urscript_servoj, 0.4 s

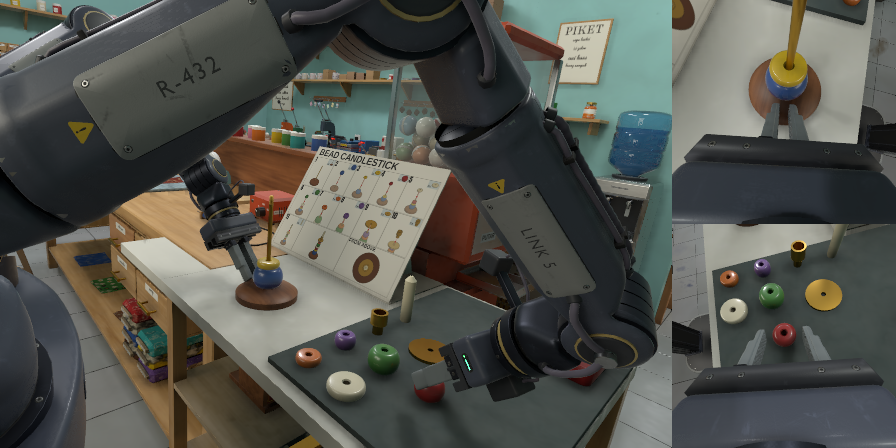R joints 18 50 -22 77 44 71 44, 522 -307 53, 12 70 -71, 99 -17 -1, 53. L joints 21 48 12 99 23 32 -111, 506 130 34, 14 -63 -76, -98 -21 0, 13. Torso joints 560. Base. Camera 103 -543 355, 66 71 -26, 75 -66 9
servoj([0.3117, 0.8812, -0.3910, 1.3406, 0.7682, 1.2376, 0.7639]) # right
rq_move(133) # right
servoj([0.3615, 0.8364, 0.2166, 1.7256, 0.3964, 0.5598, -1.9417]) # left
rq_move(226) # left
set_torso([0.560])
set_base([0.000, 0.000, 0.0000])

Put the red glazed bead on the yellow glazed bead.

servoj([0.3174, 0.9328, -0.3711, 1.3483, 0.7887, 1.1826, 0.7352]) # right
rq_move(135) # right
servoj([0.3586, 0.8502, 0.2114, 1.7256, 0.3931, 0.5449, -1.9426]) # left
